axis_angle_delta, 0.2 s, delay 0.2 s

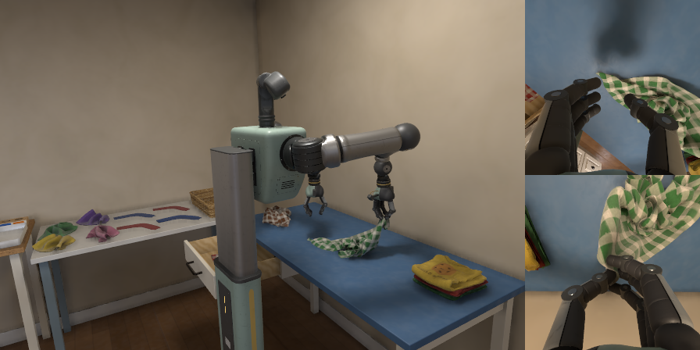R 578 -141 1026, 10 -1 -100, -3 100 -1, 0, tips 0 -4 142, 23 1 143, 0 13 147, -23 -1 142. L 435 179 998, 4 1 -100, 74 -67 2, 34, tips 0 27 145, 23 -25 147, 0 -26 147, -23 -25 147. Base. Camera -647 -1148 1559, 49 84 -21, 86 -51 -5

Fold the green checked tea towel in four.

right position: 0.0 0.0 0.0; thumb: 0.0 1.5 -0.9; index: 0.0 -0.3 -0.2; middle: 0.0 -1.6 -0.6; ring: 0.0 -0.2 -0.1
left position: -0.5 -0.1 -2.0; rotation: -0.06 0.03 1.00 15.5; gripper: 4.5; thumb: 0.0 0.6 0.0; index: 0.0 -0.6 0.0; middle: 0.0 -0.5 0.0; ring: 0.0 -0.6 0.0
